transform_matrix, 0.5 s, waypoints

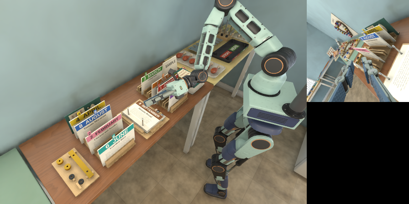R 530 300 175, 65 73 -22, 50 -62 -60, 24. Base. Camera 317 851 744, 24 -68 -69, -94 -35 2
matrix: 0.577 0.498 0.647 0.530 -0.282 -0.622 0.730 0.300 0.767 -0.604 -0.218 0.175; gripper: 0.024
base: 0.000 0.000 0.000

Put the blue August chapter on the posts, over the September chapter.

matrix: 0.431 0.799 0.419 0.643 0.260 -0.555 0.790 0.311 0.864 -0.232 -0.447 0.180
